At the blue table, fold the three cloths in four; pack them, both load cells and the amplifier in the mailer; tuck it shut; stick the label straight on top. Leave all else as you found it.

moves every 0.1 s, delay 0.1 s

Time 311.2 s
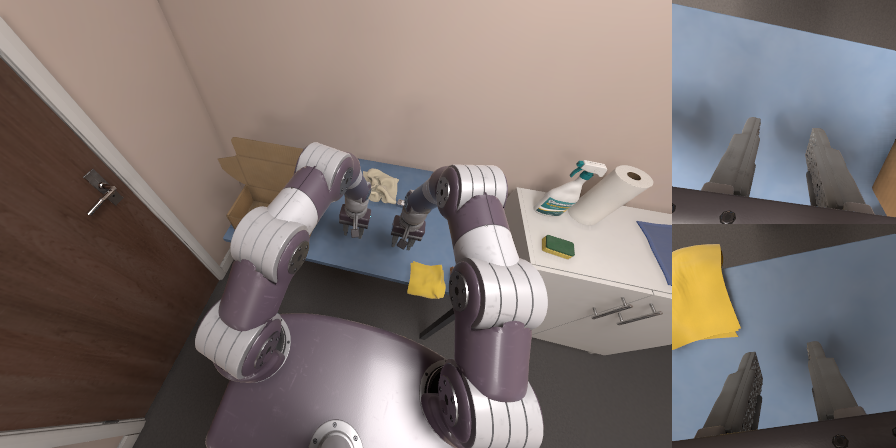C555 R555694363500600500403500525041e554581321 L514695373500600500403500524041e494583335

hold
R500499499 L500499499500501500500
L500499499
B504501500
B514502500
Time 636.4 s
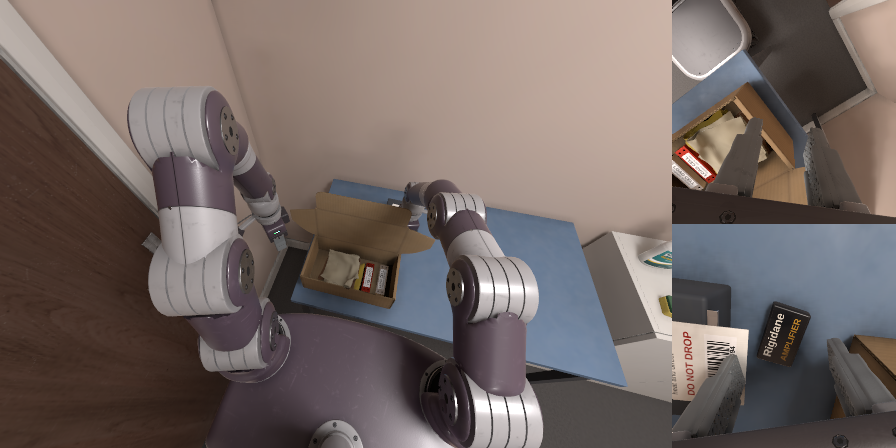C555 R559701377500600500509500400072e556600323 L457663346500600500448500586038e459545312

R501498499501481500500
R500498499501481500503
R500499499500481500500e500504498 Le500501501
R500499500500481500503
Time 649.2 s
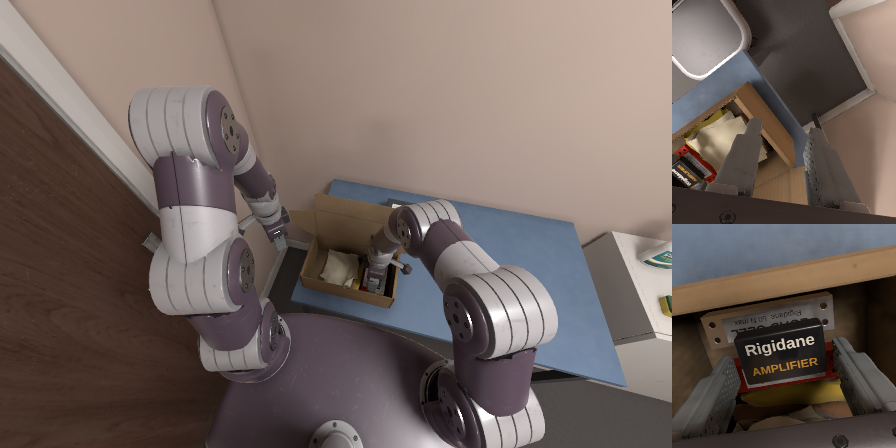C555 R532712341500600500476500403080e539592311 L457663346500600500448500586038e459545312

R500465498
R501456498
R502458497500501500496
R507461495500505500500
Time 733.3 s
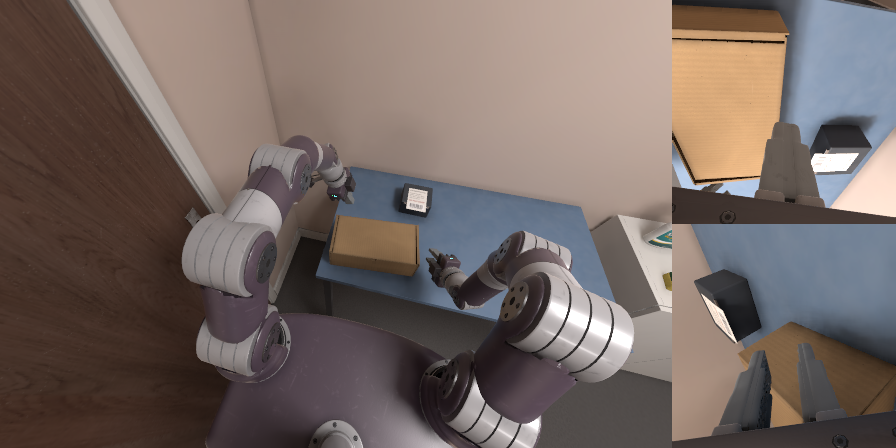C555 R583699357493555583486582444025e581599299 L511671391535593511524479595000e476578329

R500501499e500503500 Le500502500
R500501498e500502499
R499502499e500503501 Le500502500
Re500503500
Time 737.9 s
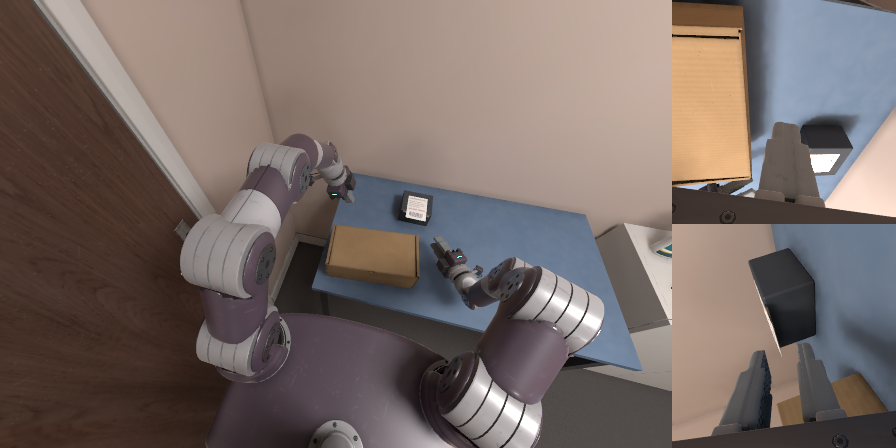C555 R590700372475518595496598481025e591624298 L511670391535593511524479595000e476577329

R496500520510497499500
R490500524509498498500
R487500526508498498500
R487500524507499498500
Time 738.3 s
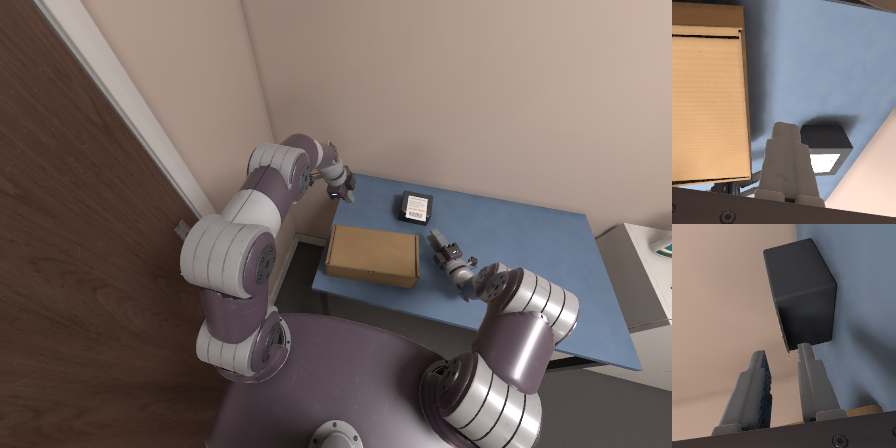C555 R588701381470505595499600494025e589635300 L511670391535593511524479595000e476577329

R491499515505500499500
hold
hold
hold
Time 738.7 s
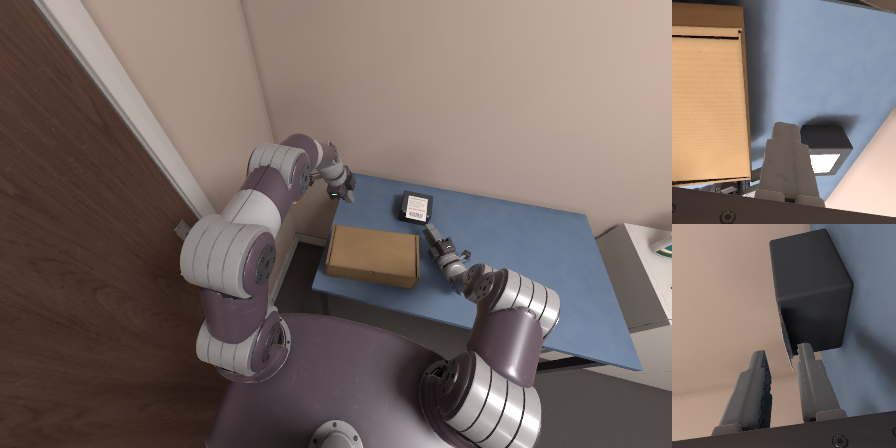C555 R585701386469500595500600500025e586641303 L511670391535593511524480595000e476577329

R498500505500500500497
R497500510
R496499512500500500496
R495499512500500500495
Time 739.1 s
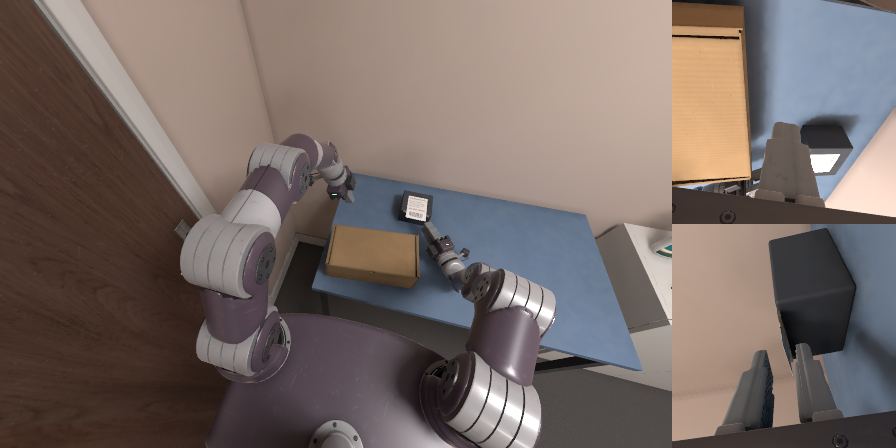C555 R584701389469500595500600500020e585642303 L511670391535593511524480595000e476577329

R495499512
R495500512500500499496
R496499512
R496499511
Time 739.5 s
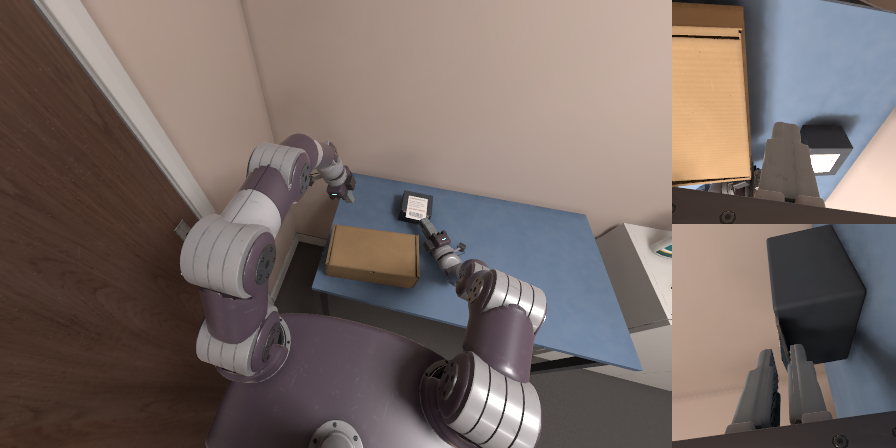C555 R583701395469500595500600500013e583644305 L511670391535593511524480595000e476577329

R497499506
hold
hold
R500498499500500500495
hold
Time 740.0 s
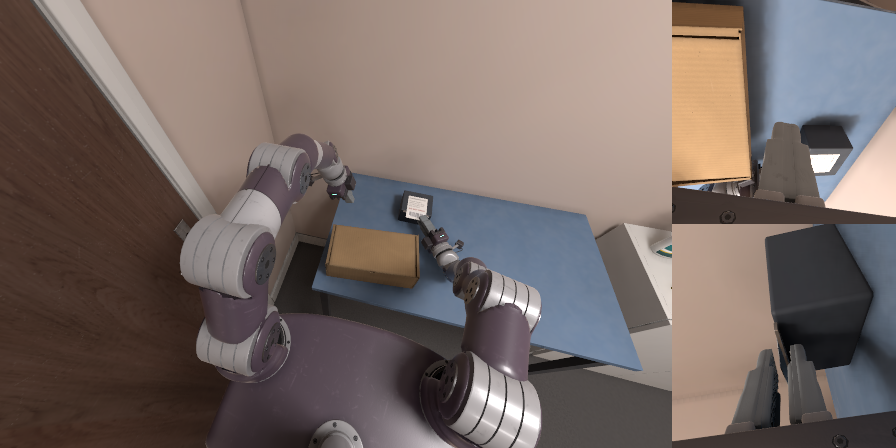C555 R582701397469500595500600500013e582645306 L511670391535593511524480595000e476577329

hold
R499499499500500500497
hold
hold
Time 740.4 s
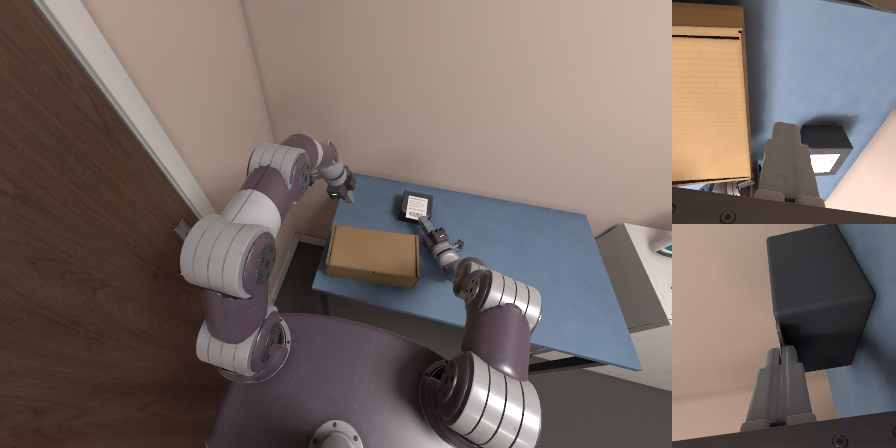C555 R582701397469500595500600500000e582645306 L511670391535593511524480595000e476577329

hold
hold
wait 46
R499499497
R499499496
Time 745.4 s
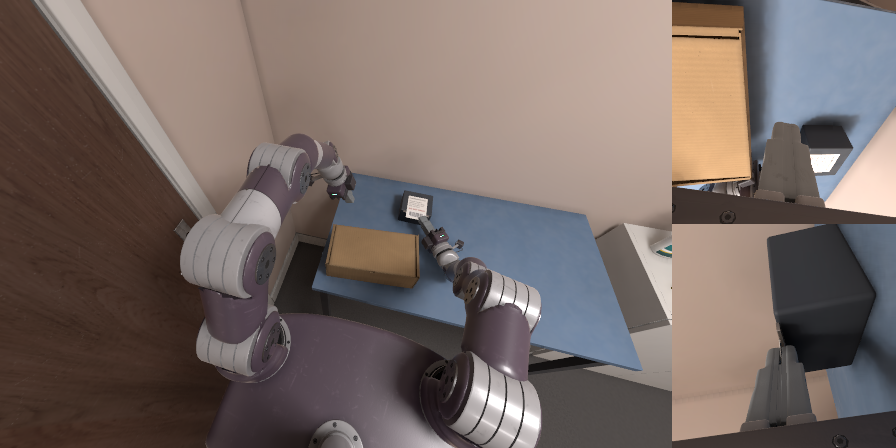C555 R582701397469499595500600501000e582645307 L511670391535593511524480595000e476577329

R498498494
R498497493
R498496492
R499495494
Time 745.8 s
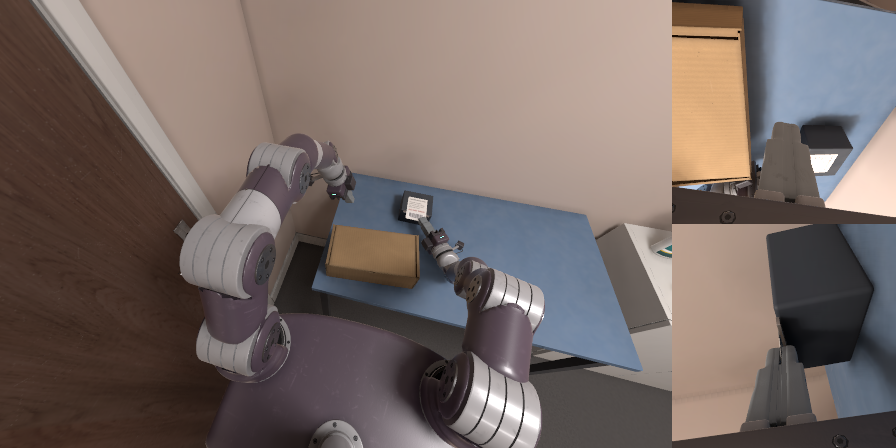C555 R581700395469500595500600500000e582643306 L511670391535593511524480595000e476577328

R499496496
R498497497
R498496497
R498496496
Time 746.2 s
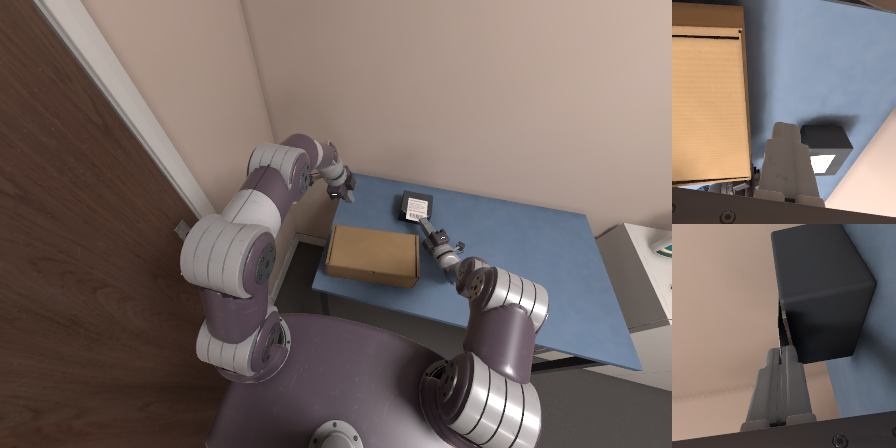C555 R581699394469500595500600500000e582641306 L511670391535593511524480595000e476577329

R499497496
hold
hold
hold
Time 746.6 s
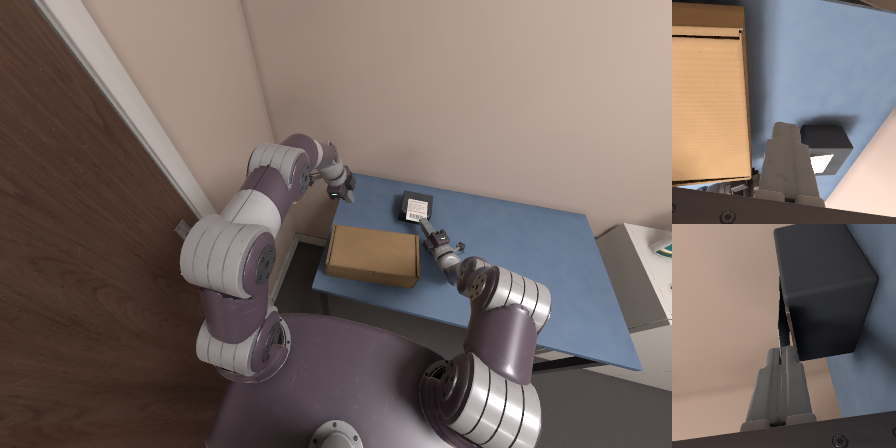C555 R581699393469500595500600500000e582640306 L511670391535593511524479595000e476577329

hold
R499498499
hold
R499498500
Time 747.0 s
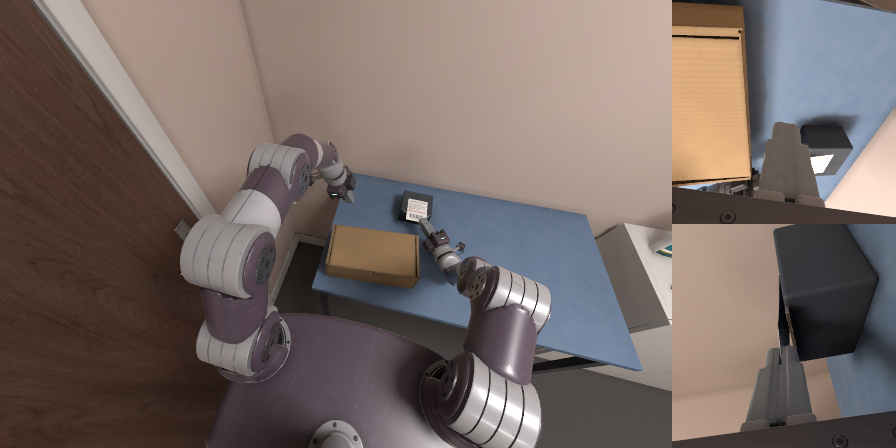C555 R581698393469500595500600500000e582640306 L511670391535593511524480595000e476577329

hold
hold
hold
R498489496 L498499494
R498479493 L497499490
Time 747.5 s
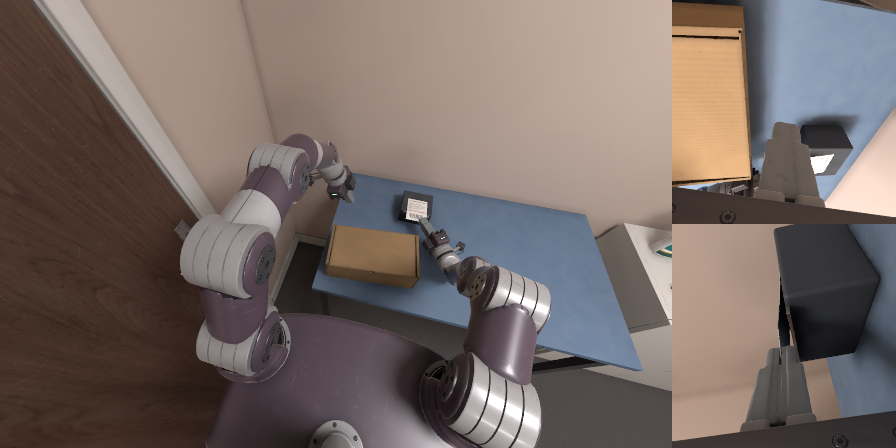C555 R581698394469500595500600500000e582640306 L511670391535593511524480595000e476577329

R497473491 L497499487
R497473491 L497500487
R496475489500499500500 L497501487
R495478486 L497500488
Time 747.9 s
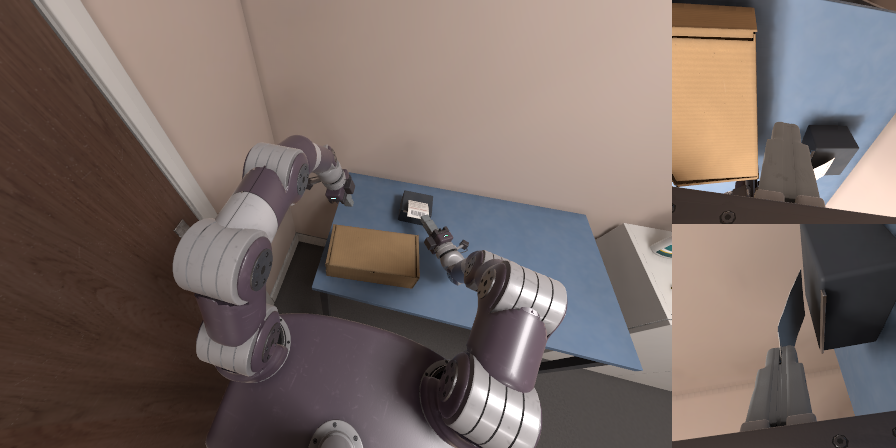C555 R580689391469500595500600500000e583629306 L510670387535593511524479595000e475575326

R494479484501498500500 L497499488
R493478483501498500500 L496499488
R493478483500498500500 L497500487
R493479483500498500500 L497500487
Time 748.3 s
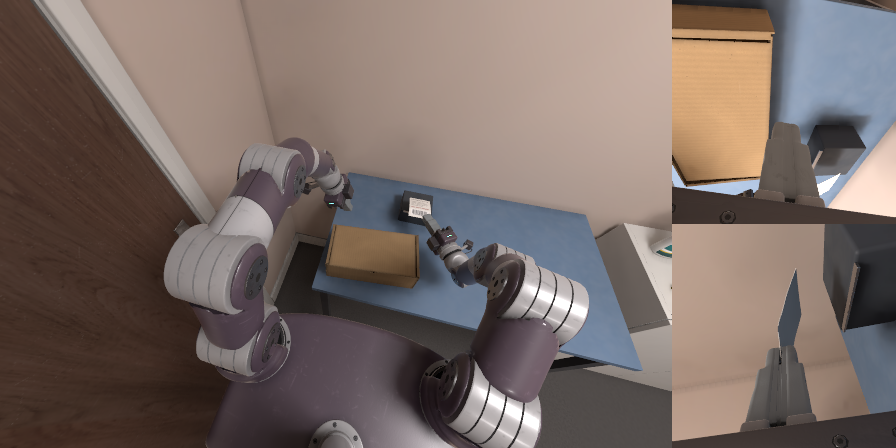C555 R578681385468500595500600500000e583618304 L509670382535593512524479595000e474573323

R491484481501497500500 L497500488
R488489479501497501500 L496500488
R487491478501497501500 L497500488
R488491479500497500500 L497500488
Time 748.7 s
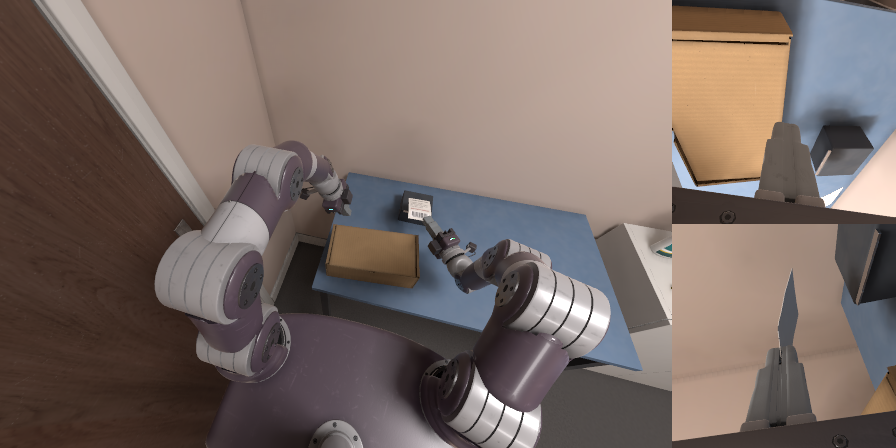C555 R575675378465500594500600500000e583611301 L508670378535593512524479595000e474571320

R492494487 L498499493
R496497495
R499499499
hold
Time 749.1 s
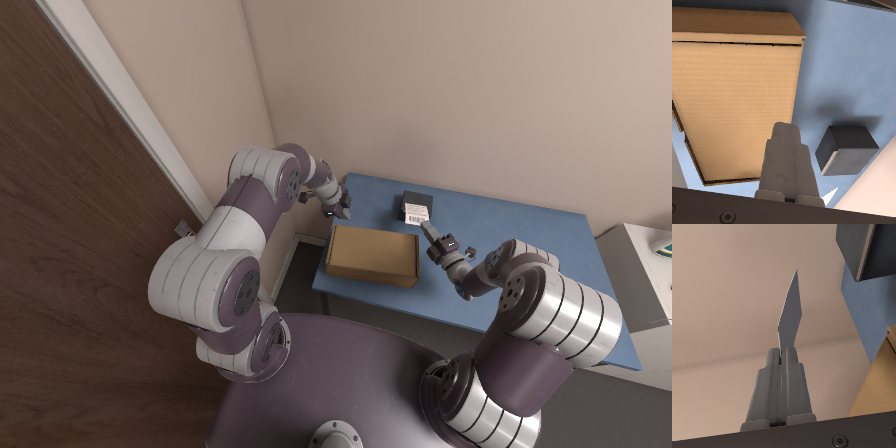C555 R571673372463501593500600499000e583607300 L507670375535593512524479595000e473570319

hold
hold
R489499492499500500500 L499499498
R478499485497499501500
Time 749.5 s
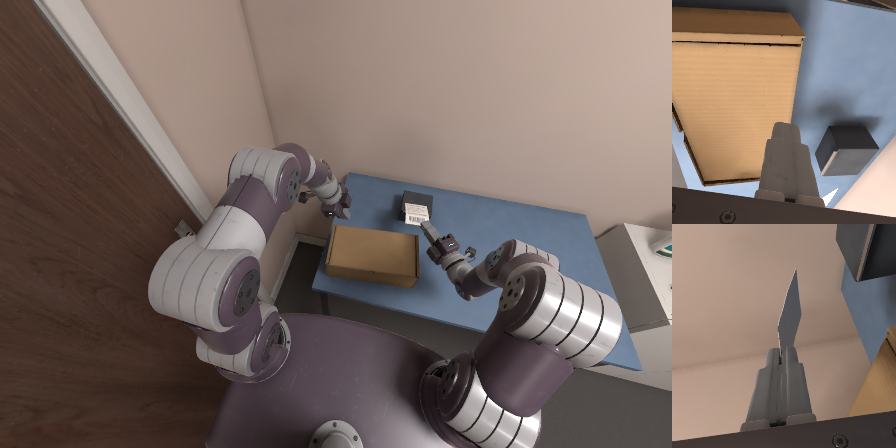C555 R571673372462500593500600500000e583607299 L507671374535593511524480595000e473570318

R473499481496499501500
R473499481496498500500
R473499482496498500500
R473499482496498501500
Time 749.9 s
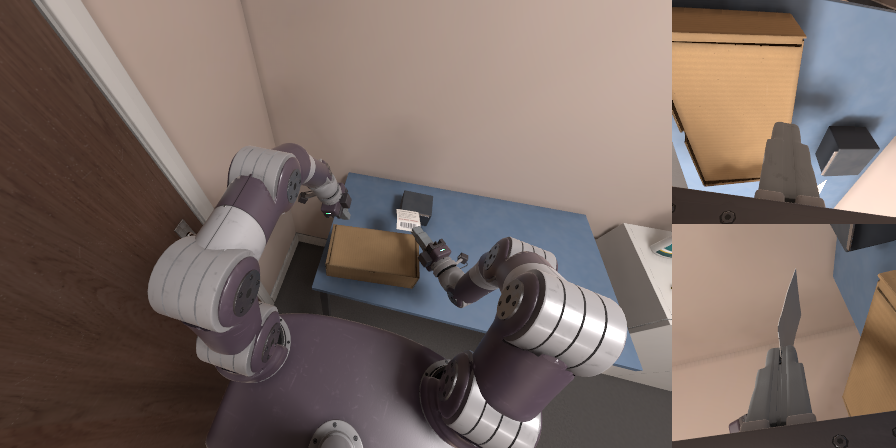C555 R562673365461505592499600494000e578603298 L507671374535593511524480595000e473570318

R474499482497499501500
R474499482497499501500e487492504 Le500501500
R473501482496498501500e486493505 Le500502500
R473503483495498501500
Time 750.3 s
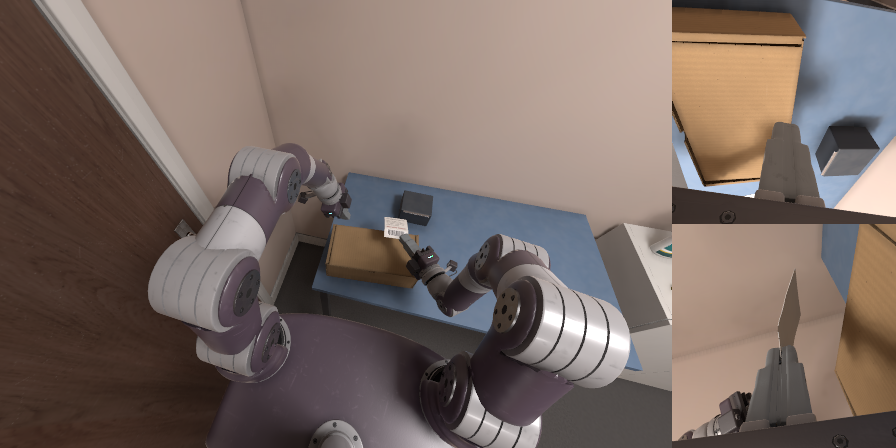C555 R551673358460509591498599489000e572600298 L507671374535593511524480595000e473571318

R473505483495499501500
R474505483495500500500
R478510485496500500500
R483515487498499500500e488513511
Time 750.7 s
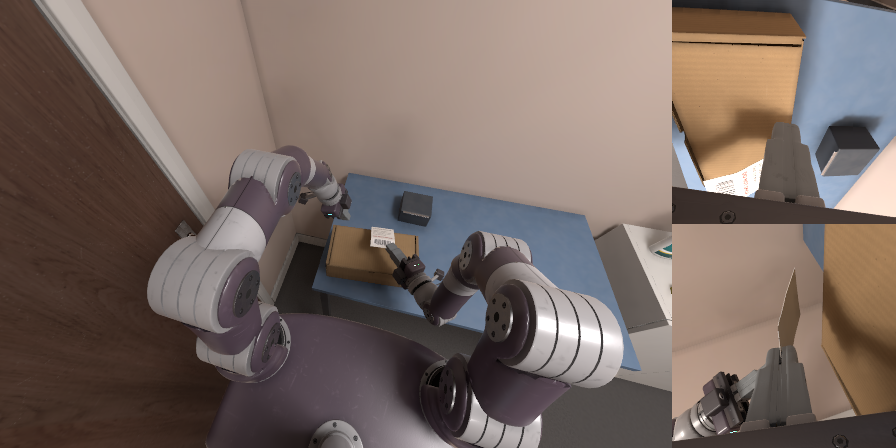C555 R540676351459516590497598481000e564598299 L507672374535593511524480595000e473571318

R491512492e495512510
Re498505504
hold
hold
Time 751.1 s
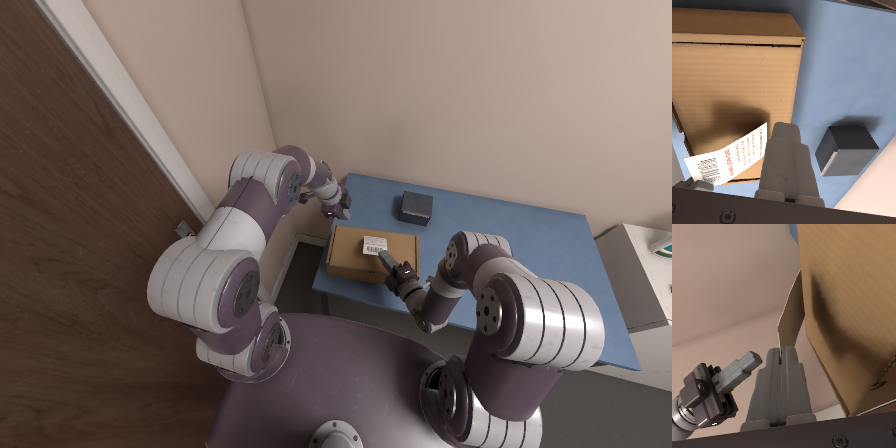C555 R535680348458518589498598479000e561602302 L507671374535593511524480595000e473571318

R500501501 L507503497500499501500
R500503504 L514507497499499503500
R501505505 L517509497499500504500
R502505505 L517509497499500504500
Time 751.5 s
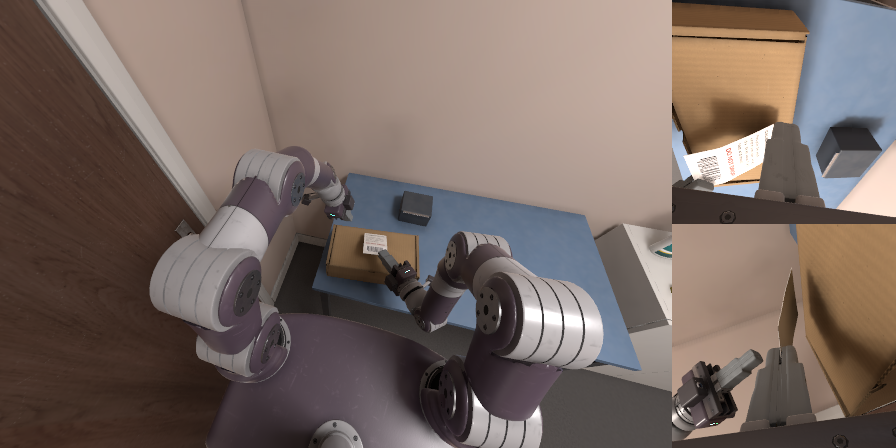C555 R536681349458517589498598480000e561602302 L510673374533594511523480595000e476572319

R501505502 L517508497499499503500
R500505499 L517508496499499503500
R499506497 L516508496499500504500
R499506496 L516509496499500504500
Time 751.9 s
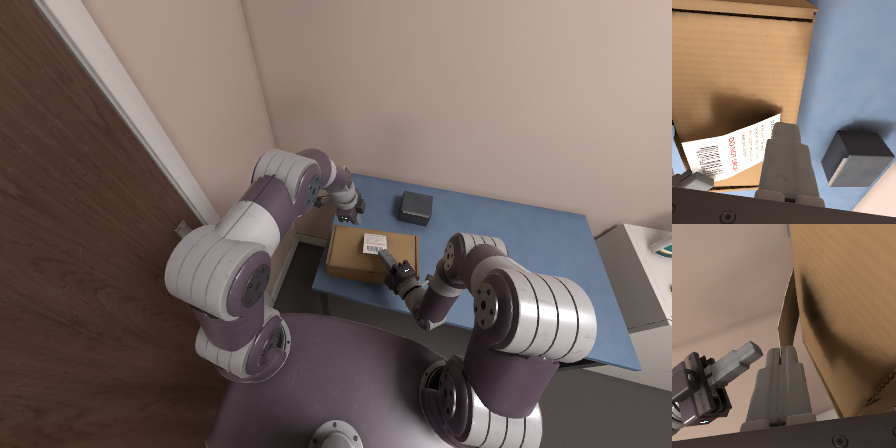C555 R536683350458517589498598480000e561605303 L517677373528596510524484596000e481574321

R499506496 L515510496499499503500
R499506496 L515511496499499503500
R499506496 L514512496499499504500
R499507496 L514513495499500504500
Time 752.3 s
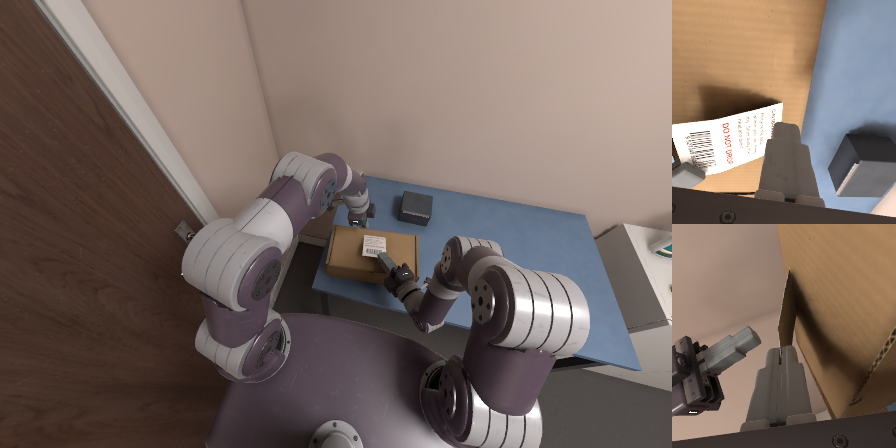C555 R535686349458517589498598480000e561608303 L524681372522597508524487596000e487578323

R499507496 L513513495500500504500
R499507496 L513513495500500504500
R499506497 L513512495499499504500
R499506497 L512511496499499503500
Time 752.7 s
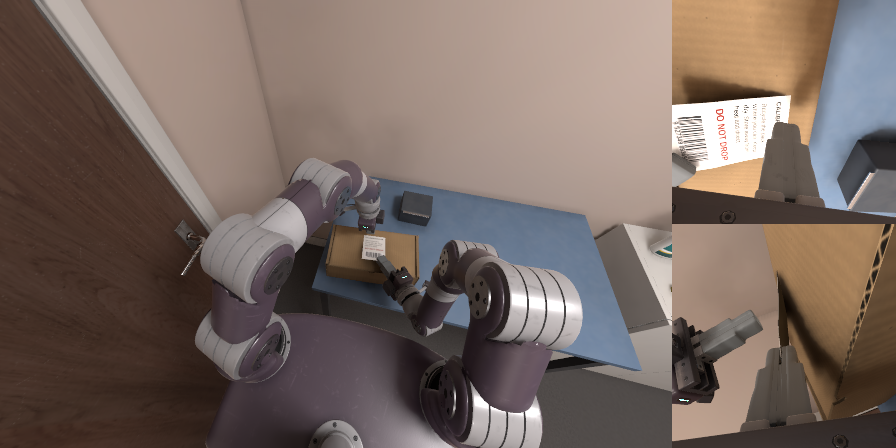C555 R535689348458517589497598480000e561611303 L529686370516598507524489596000e493582324

R500503498 L507507497500500502500
R500501498
L500499499
hold
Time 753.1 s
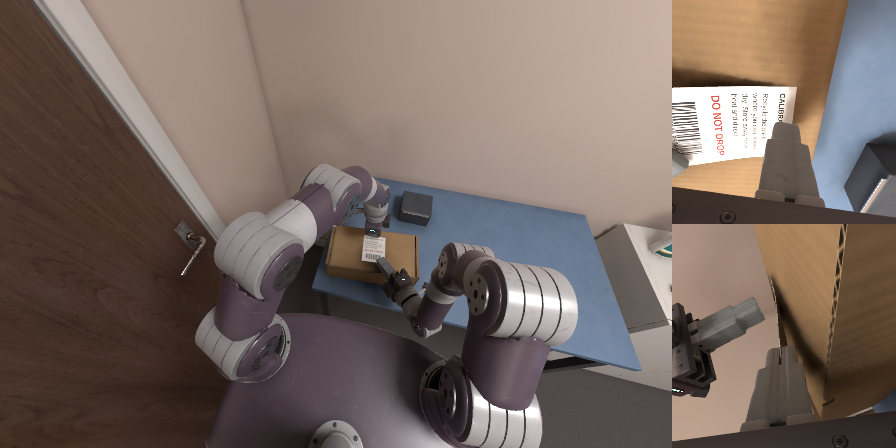C555 R535691347458517589497598480000e561613302 L533691369512599506524491597000e497586324

L499500499
L499502499499500501500
L500505499499500502500
L500507499499500503500
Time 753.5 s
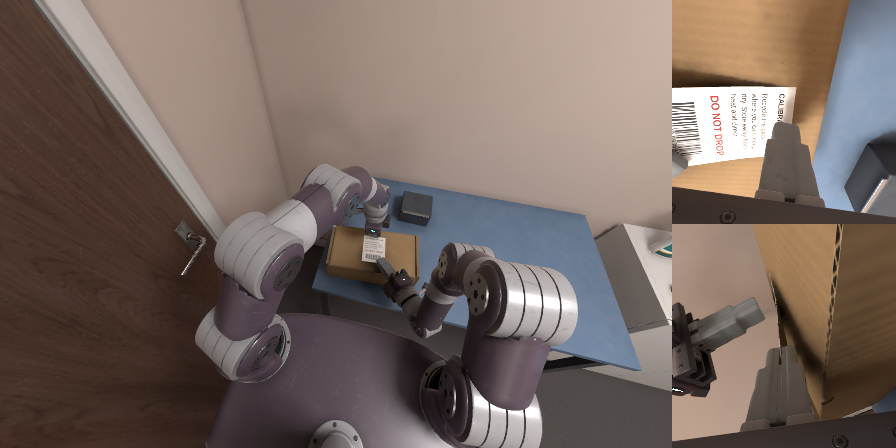C555 R535691347458518589498598480000e561613303 L533691369512599506524492597000e497586325

L500506499
L500507499499499503500
L500506500
L500504499500500502500
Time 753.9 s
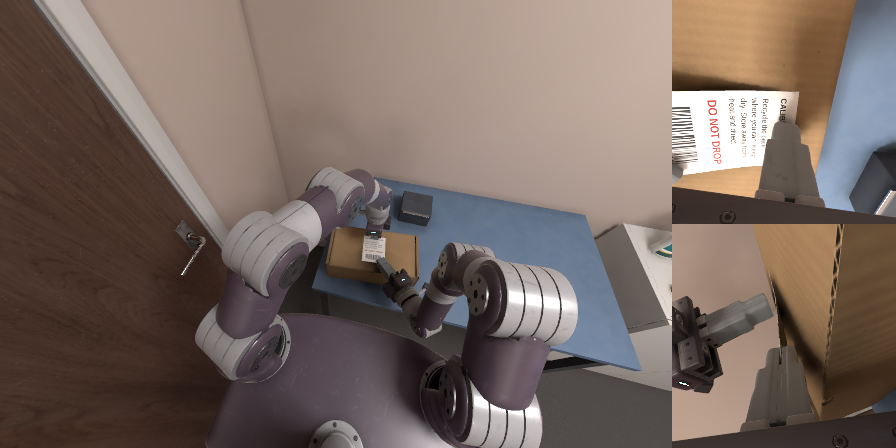C555 R535691347458518589498598480000e561613303 L533694369508600504524494597000e499589326

L499500499
L499499499500500500500
hold
hold
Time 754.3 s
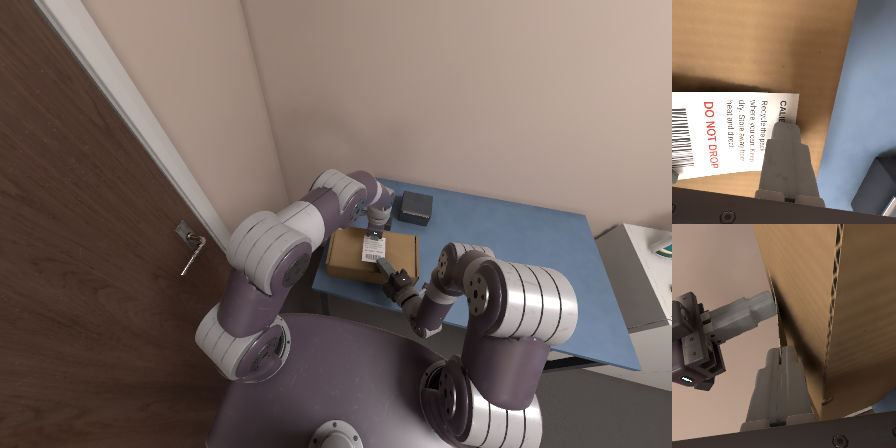C555 R535691347458518589498598480000e561613303 L533695369506600504524495597000e500590326

L499501499
L499502499
hold
L500500499
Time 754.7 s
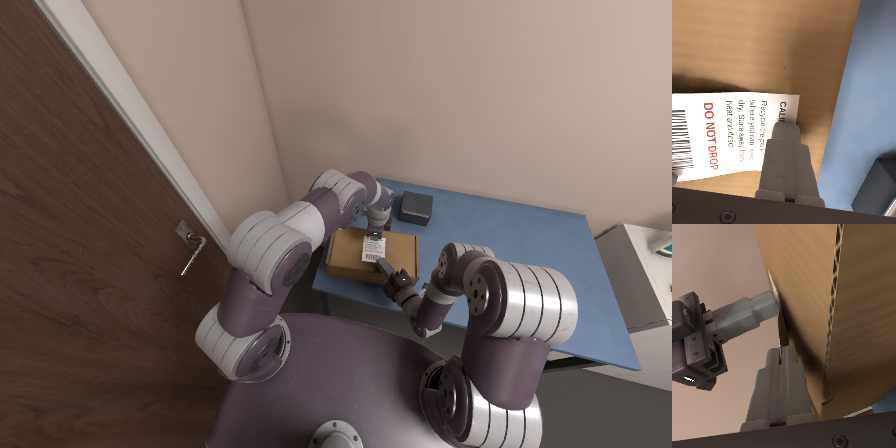C555 R535691347458518589498598480000e561613303 L533696369506600504524495597000e500591326

hold
hold
L500501500
L499502499
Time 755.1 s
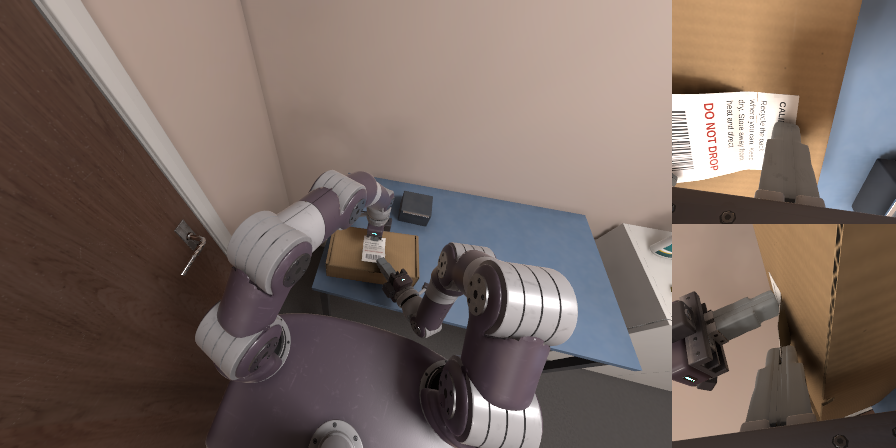C555 R535691347458518589498598480000e561613303 L533696369506600504524495597000e500591326

hold
hold
R499498499500499500513
hold
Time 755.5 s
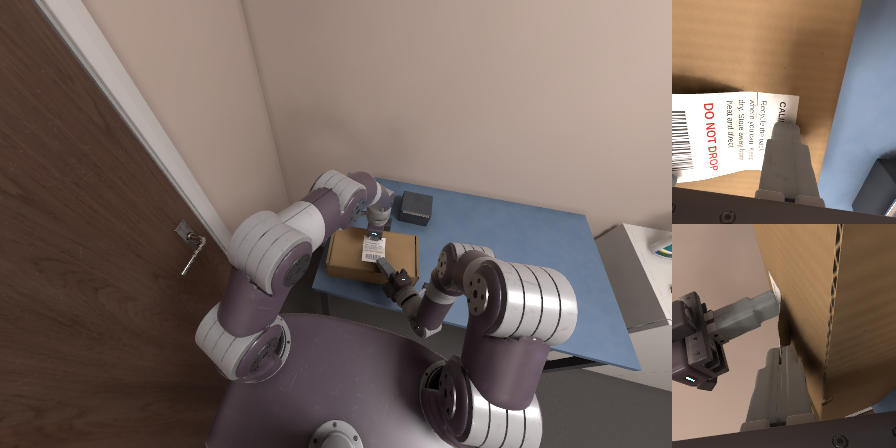C555 R535691347458518589498598480000e561613303 L533696369506600504524495597000e500591326

hold
R500499499
R501498496
R503497492
